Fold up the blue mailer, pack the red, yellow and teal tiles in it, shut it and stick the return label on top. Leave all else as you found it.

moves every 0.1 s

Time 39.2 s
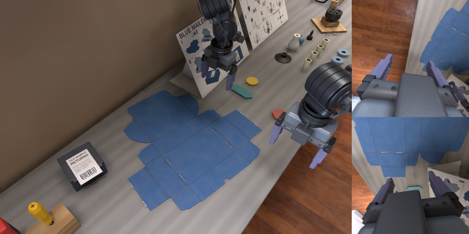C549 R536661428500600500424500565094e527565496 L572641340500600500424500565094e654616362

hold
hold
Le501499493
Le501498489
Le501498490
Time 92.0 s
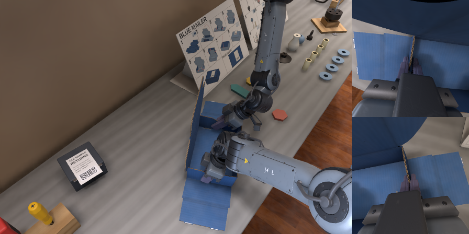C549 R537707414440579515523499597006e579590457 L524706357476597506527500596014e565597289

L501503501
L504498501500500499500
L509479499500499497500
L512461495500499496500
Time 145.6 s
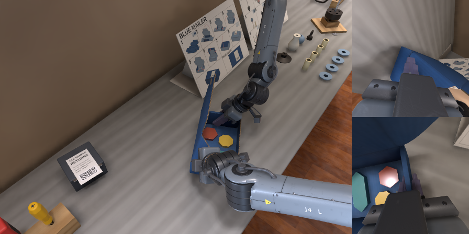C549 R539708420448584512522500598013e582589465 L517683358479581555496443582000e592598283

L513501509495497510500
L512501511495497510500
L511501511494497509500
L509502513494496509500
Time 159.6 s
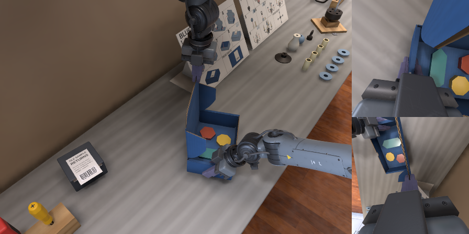C549 R516643411499600500402499522002e555560471 L525708364447584511523501597014e597603305

hold
hold
R498502501502500508500e501496505
R496503501504500515500e502493510
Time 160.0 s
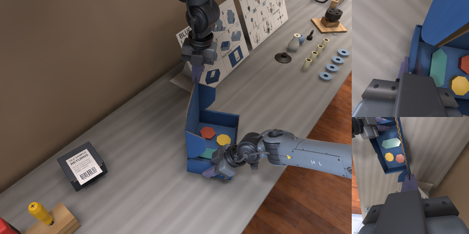C549 R516643411497600500403497522002e556561471 L525708364447584511523501597014e597603305

R494505501504500517500e501492510
R492506502504500517500e500493508
R493508502505500518500e502498505
R494509502505500518500
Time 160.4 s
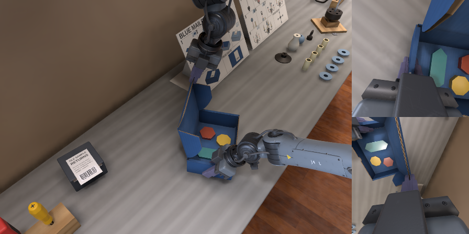C549 R513645412470595507407469521002e556558475 L525708364447584511523501597014e597603305

R495510501505500517500
R495511501506501516500
R496512501506501516500
R497512500506502516500
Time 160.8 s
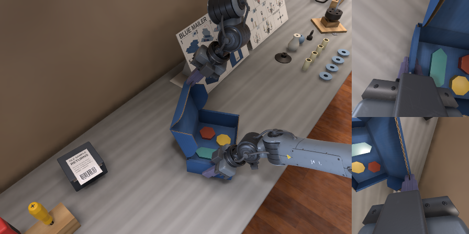C549 R510648412446583513419445518002e558560476 L525708364447584511523502597014e597603305

R499513500506502515500
R499514500506502514500
R501516499506502514500
R503518499506503514500
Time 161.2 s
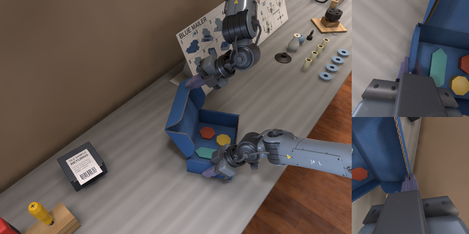C549 R509652413428566521436425515002e550556466 L525708364447584511523502597014e597603305

R507523498506503514500
R511528497505503512512
R514527496503502505500
R514523496501501498513
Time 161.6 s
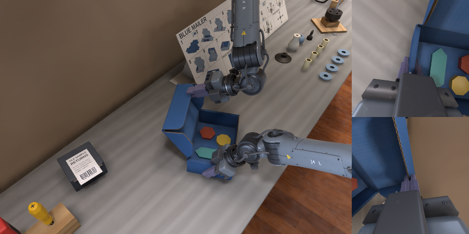C549 R510659412416547527454412511005e548563450 L525708364447584511523502597014e597603305

R513521496500500493500
R510517498499500492507
R505513500498501492500
R504512500498500492500
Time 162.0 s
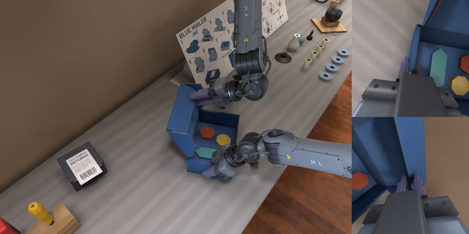C549 R515667411419553527448415512021e550566450 L525708364447584511523502597014e597603305

R503510500499500492500
R504506500499500492500
R513497498499500492500
R522488497499500493509
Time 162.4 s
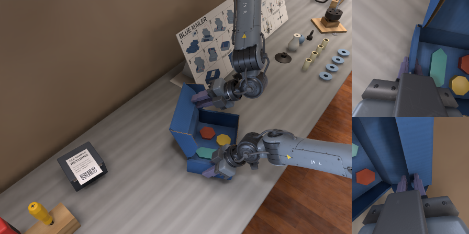C549 R516669411425560526441420513021e551566454 L525708364447584511523502597014e597603305

R526484496498500494500
R526483495499500494500
R525483495499500494500
R524484495499500495500
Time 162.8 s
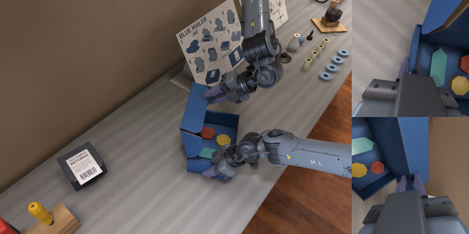C549 R528661408431568524433427515029e557568464 L525708364447584511523502597014e597603305

R515490498499500497500
hold
hold
hold
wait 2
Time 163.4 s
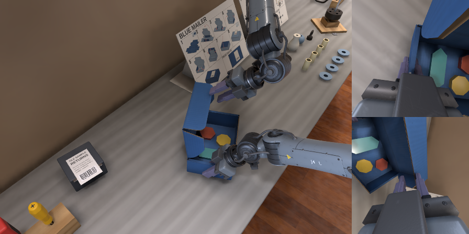C549 R532658407433570524431429516030e559569467 L525708364447584511523502597014e597603305

L501500500500500500500
hold
hold
hold
R507495511492509498470 L500501500500501501517
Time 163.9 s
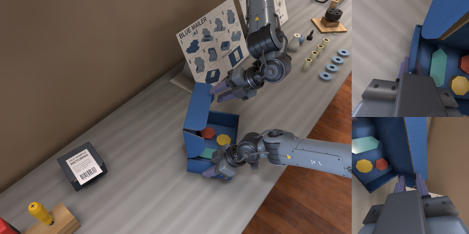C549 R532658407433570524431429516030e559569467 L525708364448584511522501597014e597603305

R512490522484519497500 L501502500
R510489528481522496500 L500501501
R504489525480521496500 L501495502
R497491525480522497500 L510480500502500498500
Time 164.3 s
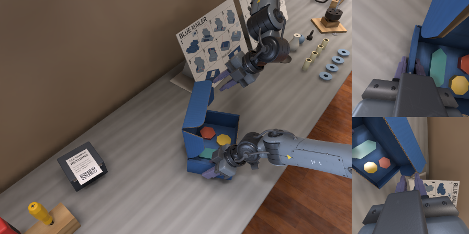C549 R535653418445580522438442553017e574569485 L525707364447584511523501597030e597603305

R490493524480522497500 L519465497504499495500
R486494521481520497500e550512517 L517461490504499494500
R484493522482519497500e540512507 L510462489505499494470
R481493522482521498500 L497464485505499494500
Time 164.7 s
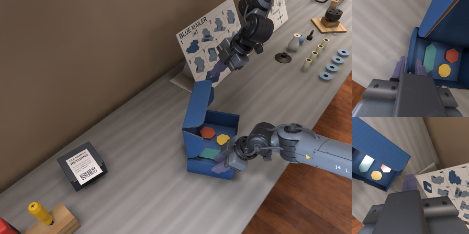C549 R530650428455588514457465584000e596574493 L532691361455588516521493597031e606599292

R483496522481522497500 L487466479505499493500
R485502516480522497500 L478469480505499493500
R486509510481521497500 L472471486505499493500
R489517502481521496500 L468473495505499493500
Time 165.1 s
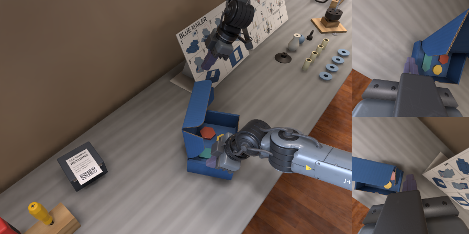C549 R524652435462592501487494599000e604578492 L524677353464590522519484597000e607597285

R491523496480522496500 L465475505505499493500
R493528492480522497500e506510491 L462477514505499493500
R494529491481521497500 L462478518505499492500
R496520493488514498500 L475485513504500495500
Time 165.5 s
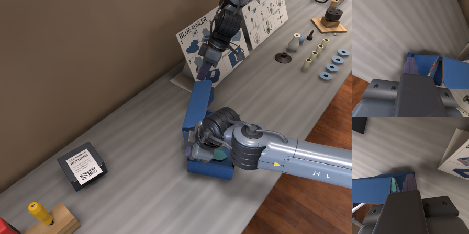C549 R521662433465593487517520597000e606582488 L510668357472592528515476596000e599602301

L491494506
R501502499499501500500
hold
L500500500500500500500
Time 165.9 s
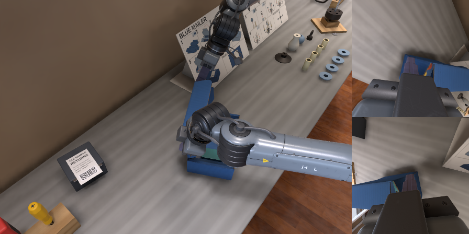C549 R520665431465592483526527593000e607583487 L505665359474592530514473595000e597603304

hold
R500500499 L500501501
R497500494500500498500 L499501511499500497500
R493500487499500495500 L498501522499501495500
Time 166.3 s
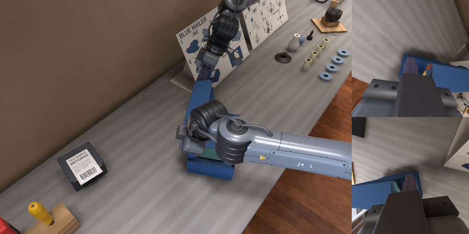C549 R520665429467593482526527593000e605584486 L505665362477593529514473595000e596603306

R491500485499501496500 L497500524499501496500
R495500486 L501500517
R499501489 L504501510
R499501491 L504501508
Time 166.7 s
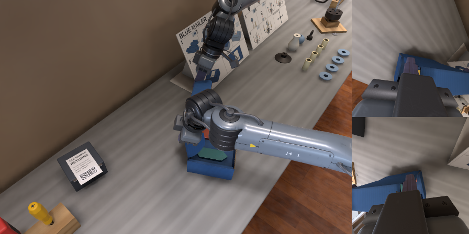C549 R518665426469594483528526593000e601586482 L505665368479594528513474596000e592604309

R501500491499499501500 L505501507501501501500
R505500490499499503500 L509500506502501503500
R514501488500499509500 L517501503503501507500
R523501486501499514500 L527501501505501512500
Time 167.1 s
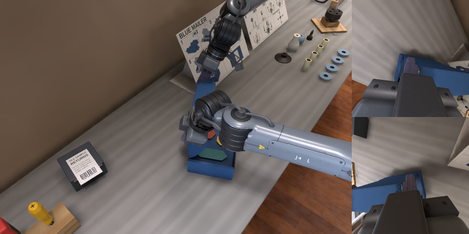C549 R521665425461591486526525593000e605586483 L508665367472591529515475596000e595603302

R530504484501499515500 L533504500506501515500
R531508484501499516500 L534508501505502516500
R529512484501498516500 L532512502505502516500
R529516485501498516500 L532516502505502515500
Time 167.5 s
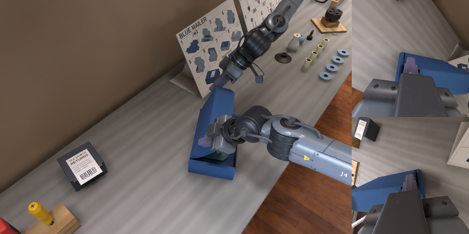C549 R533667422441580490519526595000e619583488 L521667364450580534521474594000e605597283

R527520485501498516500 L530520502505502515500e519493491
R524522486502498516500 L527522503505502515500e516495498
R519522487502499516500 L522522504505502516500
R517523488502499516500 L520523504505502516500
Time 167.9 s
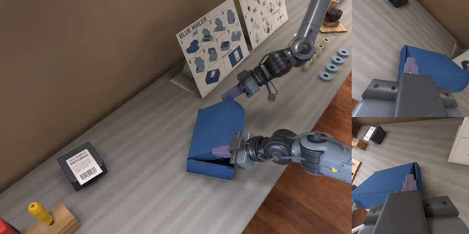C549 R542675420426567494514525596000e627589480 L530675362435567537527475593000e613594281

R515525489502498516500e506519468 L519525504505502515500
R513525490502498516500e503519465 L516525504505502515500
R507513496 L509513502
R503499503499498501500 L502499496502501500500
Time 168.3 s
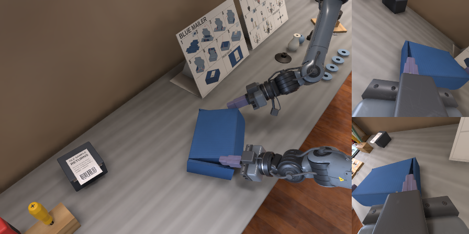C549 R548684419414551495508524597000e629595469 L535684361424551540533477592000e615596287

R499490514498499495500 L493489489501501494500
R498486523498499492540 L489486481499502491500
R493477518503492490540 L490490479495510494500
R489468509511483490540 L495497483491521498500
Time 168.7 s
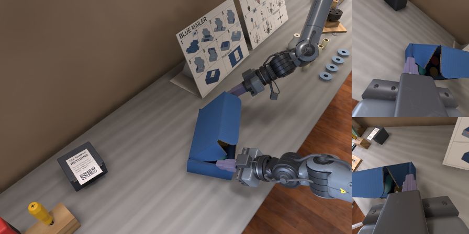C549 R546675426422562490503520598000e629587482 L532680354434560545540478589000e612591275

R487464503514478490540 L496501487490527500500
R488465501515477490540 L496503490490528500500
R490468498515477491540e479471528 L495505496490528500500
R493473491515477491540 L492506501490528500500
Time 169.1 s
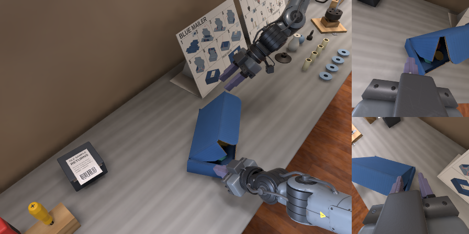C549 R542662426435574482475502597042e621574498 L531681350453567557570490571000e596586261

R495479483515477490540 L489508504490528500500
R498485474515477490537 L488509505490528500540
R502491467515477490500 L491509507490528500540
R504495461515478490500 L493509508489527499540
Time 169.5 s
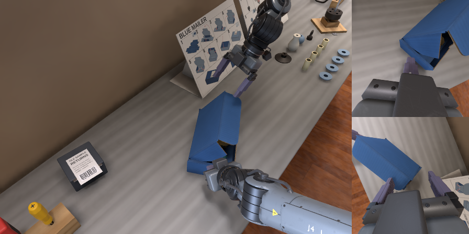C549 R542655414456588481439485577094e610573498 L526685353481577560595499531000e577585261

R504496462514479490500 L497509509490526499540
R504497465513480491500 L501508510491525500540
R504500468513481491500e462528452 L505508511491524500540
R503505469514480490500e459527442 L507509513490525500540
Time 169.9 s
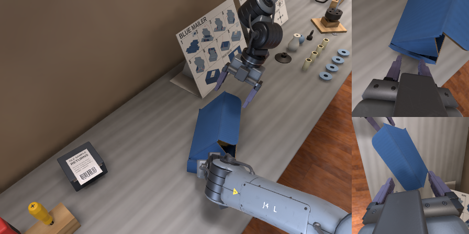C549 R544654399472595489416481551094e594583482 L527689357502586552600501494054e563587269

R498513477515478490500 L504508511491522500530
R495526489515478489500
R496528498513483491500 L502501501499503499500
R499516499507491495500
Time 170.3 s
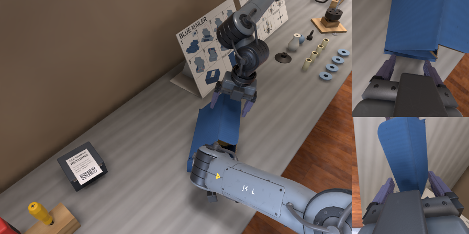C549 R542662395485599502404485523094e580588463 L527690359510588546598500478077e556588276

R500504500
hold
hold
hold
R496518500499501496500 L500507502
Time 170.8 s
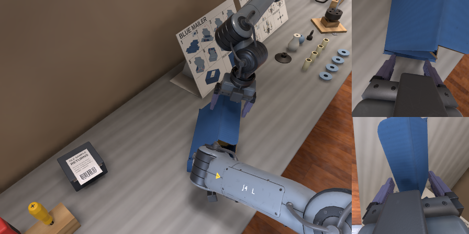C549 R542663395486599503403486521094e579588462 L527690360510588546598500478077e556588276

R495533501498501493486 L500513504500501500500
R505529499498501492500 L502513503
R516518496498501492476 L502509500
R514512496498500495500 L503508497
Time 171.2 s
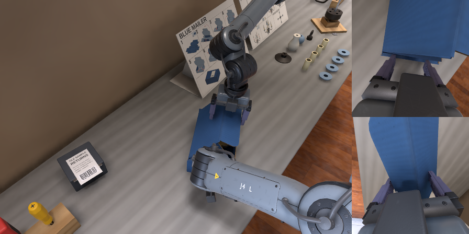C549 R543674394498600501403497522092e579589459 L527694361511588547597500478076e556589279

R506511499499500499467
R511515498500499500500
R512517498500499501500
R512517498500499501500
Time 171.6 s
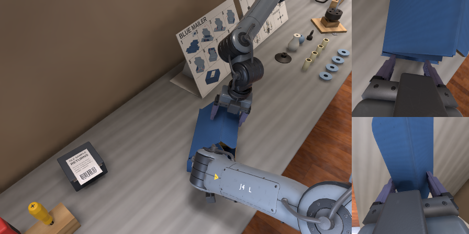C549 R542675395484599504404484523082e581589462 L527694361511588547597500477076e556589279

R511517498500499502490
R509518498500499503490
R508518498500499504490
R507517499499499502490
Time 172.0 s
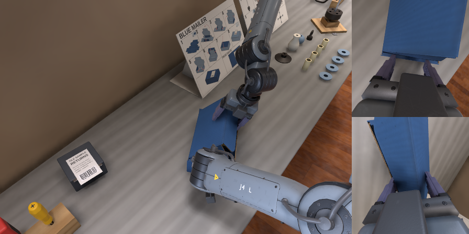C549 R542678395466594509409465521076e579586466 L527694361511587547597500477076e556589279

R505515499499499498490
R502511500499499496490
R507514499498499492490
R507514499497499489490
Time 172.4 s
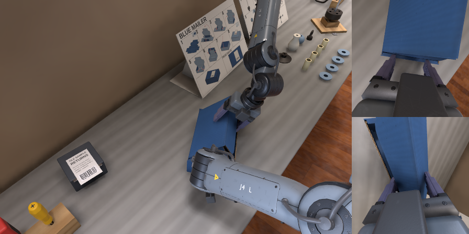C549 R542680395460591510411459521073e575584465 L527694361511587547597500477076e556589279

R508516499496500487490
R506514499496500487500
R506509499498500490500
R506509499499500493490
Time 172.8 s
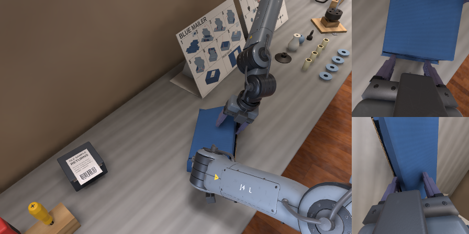C549 R544685394472596507407471521064e580588464 L527694361511587547597500477076e556589279

R507510499499500496506
R508509498499500500500
R511507497500500501528
R514505497499500497500
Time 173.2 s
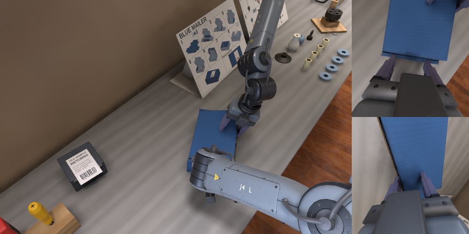C549 R547688393474596506406473522054e580588463 L527694361511587547597500477076e556589279

R514505497498500493540
R510509499499500496500
R506514499501500502500
R503517500502500507500
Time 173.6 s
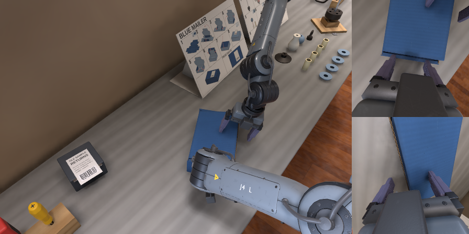C549 R552692392477597505405477522094e582590462 L527694361511587547597500477076e556589279

R502516500502500508500
R503515501501500505500
R504513502
R504511503
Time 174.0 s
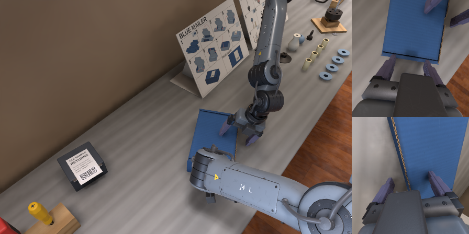C549 R552697392469595507408468521094e580590459 L527694361511587547597500477076e556589279

R505511503
hold
R506510503
hold
